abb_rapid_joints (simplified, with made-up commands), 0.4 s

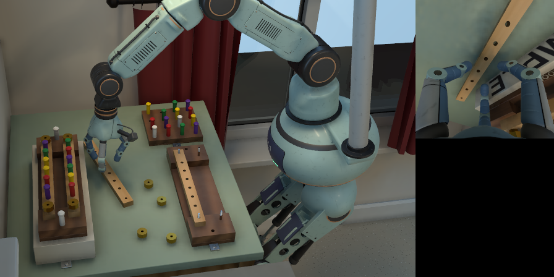R joints -6 39 84 0 44 -10, 566 64 52, 6 2 -100, 96 27 6, 54, tips 0 -35 147, 30 18 146, -30 17 146. Torso joints 242. Base. Camera 659 1476 1155, -21 -78 -59, -97 22 5
MoveAbsJ [-5.9,39.0,83.8,-0.2,44.3,-10.0], v10, fine, tool0;
g_MoveTo 53.9;
Set_thumb [0.0,-35.0,146.6];
Set_index [30.2,17.6,146.4];
Set_middle [-30.3,17.3,146.4];
Set_torso [242.3];
Set_base [0.0,0.0,0.0];

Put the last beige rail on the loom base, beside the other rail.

MoveAbsJ [-6.1,40.4,82.2,-0.8,45.7,-9.4], v20, fine, tool0;
g_MoveTo 54.0;
Set_thumb [0.0,-34.8,146.6];
Set_index [30.3,17.7,146.3];
Set_middle [-30.5,17.3,146.3];
Set_base [-0.2,0.0,0.0];
